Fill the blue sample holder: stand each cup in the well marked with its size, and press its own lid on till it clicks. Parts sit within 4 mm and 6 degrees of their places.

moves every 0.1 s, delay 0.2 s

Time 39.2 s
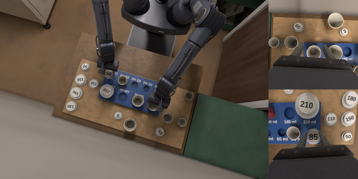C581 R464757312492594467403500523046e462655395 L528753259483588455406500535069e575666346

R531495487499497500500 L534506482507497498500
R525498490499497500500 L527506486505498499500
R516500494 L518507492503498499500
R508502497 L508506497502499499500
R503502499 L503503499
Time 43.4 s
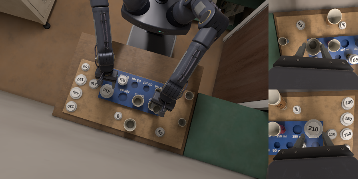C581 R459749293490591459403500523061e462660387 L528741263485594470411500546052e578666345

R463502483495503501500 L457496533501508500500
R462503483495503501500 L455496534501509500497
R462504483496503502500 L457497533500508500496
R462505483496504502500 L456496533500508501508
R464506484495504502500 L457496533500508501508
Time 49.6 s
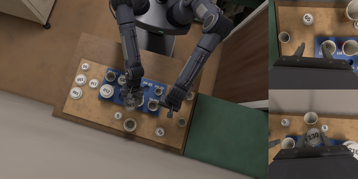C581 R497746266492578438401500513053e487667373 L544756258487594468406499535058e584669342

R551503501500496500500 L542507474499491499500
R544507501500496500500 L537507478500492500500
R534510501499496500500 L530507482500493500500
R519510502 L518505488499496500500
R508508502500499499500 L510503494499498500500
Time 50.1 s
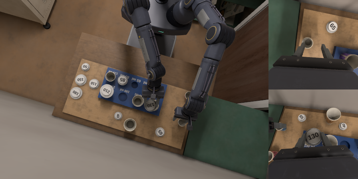C581 R524748266496578437400500505053e501670371 L566760244493594467402500520058e590677336

R503505502 L504501499
R500501501 L501500501500499500500
L500500501
R499499501
hold
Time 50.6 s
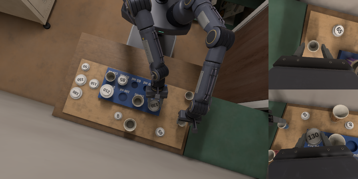C581 R528752266498578437400500504053e505673370 L570762241494594466401499516058e591681334

hold
hold
hold
L499498502
R497500502 L498498502
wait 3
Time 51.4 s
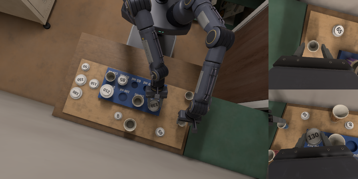C581 R527752266498578437400500504053e504673370 L570762241494594466401499516058e591681334

L498509502500500499497
R499499501500500501500 L498518503
R498500502 L498519502
R498502503 L499512501
R499507503 L499506502500500500497
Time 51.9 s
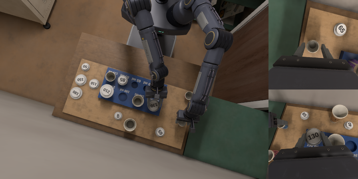C581 R527752266497578437400499504053e505673370 L569767242495594466401500516055e590682333

R499511502
R499511502 L500499501500500500497
R499509502500500500505
R500511502 L499498502500500500497
R499515502500500500500
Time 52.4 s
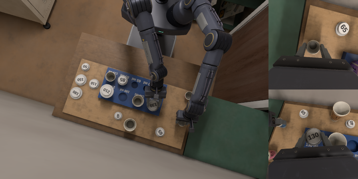C581 R526757266497578437400499504053e505674369 L569770242495594466401500516049e590684332

R497521503
R497526504 L500500500500500500497
R497527504 L500501499
R497524504 L500499499
R498508503e494505495 L500493501500500500497
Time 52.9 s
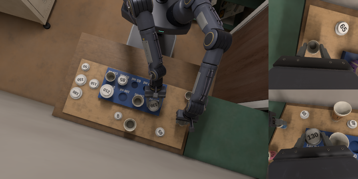C581 R527757266499575434400502503057e507674369 L569770242495594466401500516046e590684332

R496491502505500503497e489499498 L499485505
R490480499 L493477512500501500500
R484472497502501501500 L486471521500503500497
R473479495502502500500 L477471528500504500500
R463488491502502500497 L471475532500504500500
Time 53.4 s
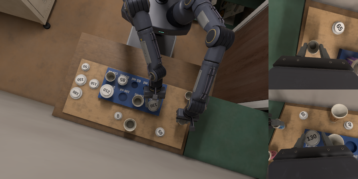C581 R524752265498578437400500504055e503673369 L568763245494594466402500517043e591680335

R460494489502502500500 L467480533500504499500
R459497489502503500497 L465483535500505499497e493479518
R458499489502503500500 L464485536500505500496
R459499489502502499497 L464486536500505500508
R459499489502502499500 L462487535500505500508
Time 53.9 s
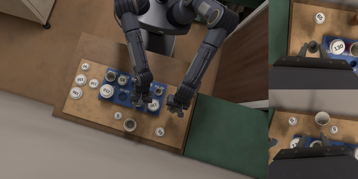C581 R504748260495581441400499508048e491674367 L551752262492594467403501526040e588665345

R459501490503502500500 L462490535501504500500
R461507490503502500500 L463494536501504500500
R465513491502503500500 L464498535500505500508
R471524493502503500500 L465507534500505500500
R479531495502502500500 L468517531500504500500
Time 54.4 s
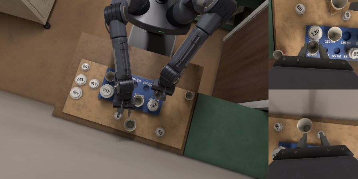C581 R481751253493584446401500513045e479685362 L529747283489594468406501535039e580656356

R487532497502502500500 L476525523500504501500
R494528500 L486527514500504501500
R499519501500501500500 L495521507
R500511501500501500500 L498513504500501500500
R500504501 L500506502
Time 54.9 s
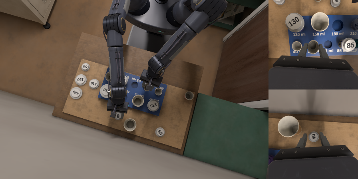C581 R474766251492585449401500515045e477695358 L518758293486594469409500541039e573657356

hold
R500499502
R500500502 L500500500
hold
R500499501 L500499501
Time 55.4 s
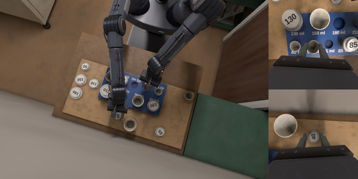C581 R474768251491585449401500516045e477697357 L518760293486594469409500541039e571658355

hold
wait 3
R501499501 L501500501
L501500500
L501500500
hold
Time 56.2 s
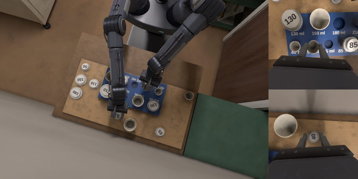C581 R474768251491585449401500516045e477697357 L518761293486594469409500541039e571658355

hold
R501492503500500500513 L502494501
R503485505500500499500 L506489501
R509478508501499499500 L515486501
R517476511502499500500 L524487501
R530476512503498500500 L533486501
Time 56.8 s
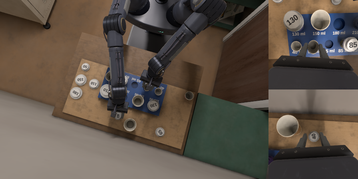C581 R475764252492585449401500516051e477694358 L519758293486594468409500541039e573657356

R539481513504497499500 L538486501
R544485513504497499500 L540486500
R545488512504497500500 L540486500
R545493512504497500500 L539487500
R546495512504497499500 L540487500
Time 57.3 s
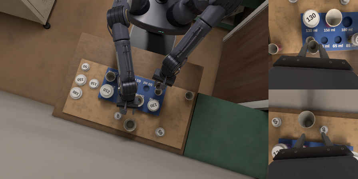C581 R492754258495588453401500512058e484685361 L537751293486594468409500541039e587652361

R547495512504497499500 L541486500
R544495511504497500500 L538487501
R539498510503497500500 L533489501
R531501508502497500500 L527491501
R520502505502498499500 L518493500
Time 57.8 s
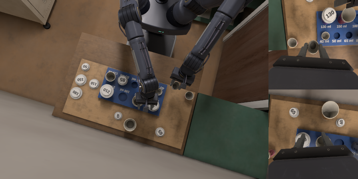C581 R517751263497592460400500506058e496684361 L559744292486594469409500541039e601649369

R511503504 L510495501
R504502502 L504497501
R502501502
L500499501
R500499502
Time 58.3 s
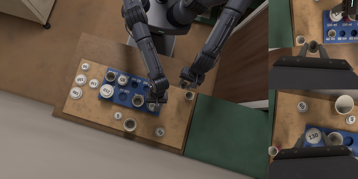C581 R527752265499593463400500504058e502687361 L568741292486594469409500541039e605648373

hold
hold
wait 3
R498499501
hold
hold
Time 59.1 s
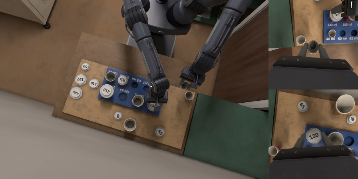C581 R527752266499593463400500504058e502687361 L568741292486594469409500541039e605648373

L499499502
hold
R499500502
R499506502500500501500 L499499501
R499513502
R500513502
R499509501
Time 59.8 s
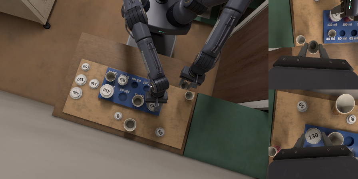C581 R527754266498593463400500504058e502687361 L568741292486594469409500541039e605648373

R499511502
R499516502
R499520503
R499526503
R498527503
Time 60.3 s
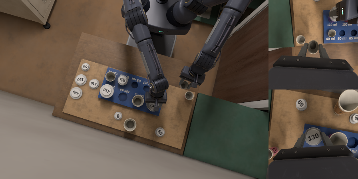C581 R527759265499592461400500504058e502688360 L568741293486594468409500541039e605648373

hold
hold
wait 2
L499499498
L499500497
hold
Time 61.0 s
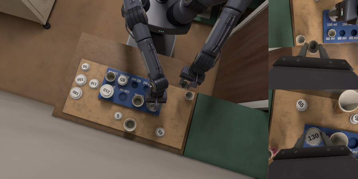C581 R527759265499592460400500504058e502688360 L568741293486594468409500541039e605648372

hold
L500499499
hold
R498517504 L497500499
R498497504 L492503499501500500500
R493480501502500500497e494496501 L485505500
R482468496499501500500e488493502 L477505502
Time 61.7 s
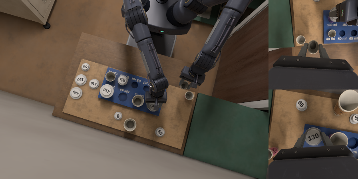C581 R527759266499592461400500504058e502688360 L567741292486594468409500541039e605648372

R468468493497502500496e482491502 L470507504
R456481490497502500497e479495500 L465510503
R449491487496503500500e476499499 L461512502
R446497486496503500497 L460512502
R447502487496503501500 L460512503
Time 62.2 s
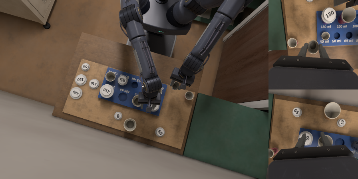C581 R515747262497592460400500506052e495685361 L554746292486594469409500541039e598649367

R447507488495503501497 L460512503
R450515489495503500500 L461513502
R453525489495503500497 L461514502
R465532491496503501500 L465514502
R477535495497503501500 L470513502
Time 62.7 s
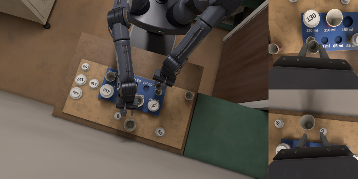C581 R486750255494588453401500512046e481688360 L533753293486594469409500541039e584653359

R489529498497502501500 L479511502
R496521501 L487508502
R499510501499501500500 L494505501
R500505502
hold
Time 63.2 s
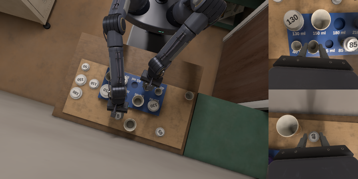C581 R474767251491585448401500516043e477696358 L518760293486594469409500541039e572658355

L500500501
R501499501
hold
hold
hold
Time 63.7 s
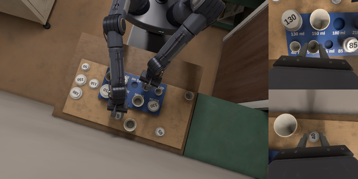C581 R474768251491585448401500516043e477696358 L518760293486594469409500541039e571658355

hold
hold
L501500502
R501500501 L502500503
L501499502
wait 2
R500507501499500500497
R499515500499500500496 L500500501
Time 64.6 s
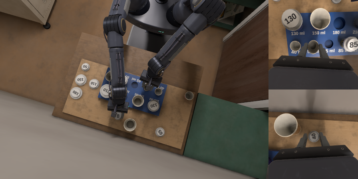C581 R475768251491585448401500516043e477696357 L518760293486594469409500541039e572658355

R499515500 L500506500
R500510500499500500497 L499512499
L499514500
R500501502500500500497 L500513501
L500511501
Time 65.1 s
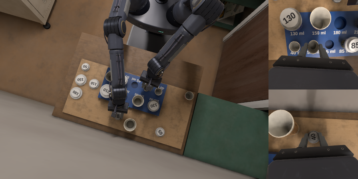C581 R474774251491585447401500516036e477699356 L518763293486594469409500541039e570659354

L501508501500501500517
L501503501
L500500501
hold
hold
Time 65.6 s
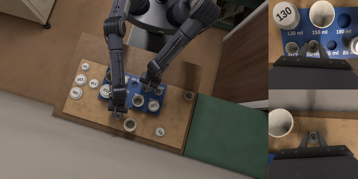C581 R474774251491585447401500516035e477699356 L518768293486594470409500542039e569661352

hold
R501498501 L500498501e503502497
R501492503 L500493501
R502484505 L501486501500499500504
R504474509 L505478501
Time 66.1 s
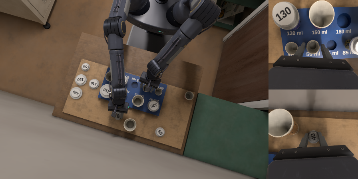C581 R474774251491585447401500516035e477699356 L518768293486594470409500542056e569661352

R508467512500499500500 L511474499500498500500
R516463517500498500500 L523479496500497500500
R524464521500498500500 L533487494500496500500
R532468524500498500500 L540495493500495500500
R538476525500498500500 L542501493500495500500
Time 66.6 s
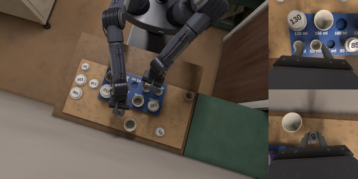C581 R478760256492585447401500515035e477686362 L523758292487594469408500539060e576657355

R542484525500498500500 L542503493500496500500
R543490524500498500500 L541502493499496500500
R544495524500497500500 L541502493499495500500
R546499525 L542503492500495500500
R545501523500498500500e521492508 L541503493500495500500
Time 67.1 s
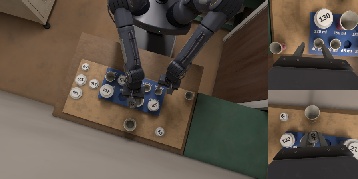C581 R499749269494584446401500511035e486669371 L545758288489594468405500531060e587654357

R545503522501497500500e521494507 L540503493500495500500
R545506524501497500500e525495507 L541502493500495500500
R544510523500498500500e527498506 L540502493500496500500
R535515519500498500500 L534502494499496500500
R525517514 L528501495499496500500
